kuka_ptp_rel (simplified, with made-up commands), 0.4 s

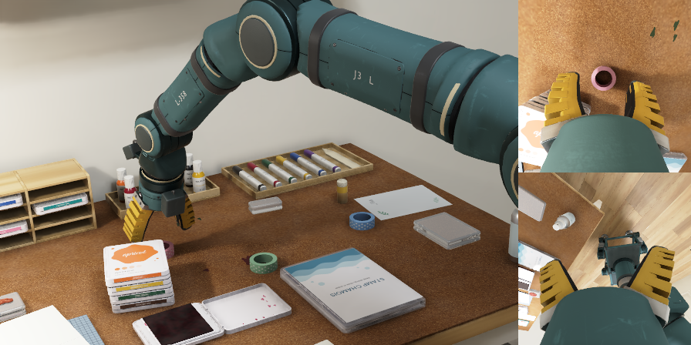R joints -49 48 -22 94 -1 51 33, 503 99 250, 0 0 -100, 0 -100 0, 87. L joints 57 56 -7 56 1 33 -15, 418 785 54, 21 24 -95, 75 -67 0, 62. Torso joints 106. Camera -639 235 613, 88 31 -37, 31 -95 -5

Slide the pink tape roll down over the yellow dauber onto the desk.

R: PTP_REL {A1 -0.01, A2 -0.06, A3 -0.01, A4 0.08, A5 -0.01, A6 -0.05, A7 -0.01}
L: PTP_REL {A1 0.82, A2 4.27, A3 0.52, A4 -3.89, A5 0.29, A6 -0.69, A7 -0.40}
L: GRIP(28.7)
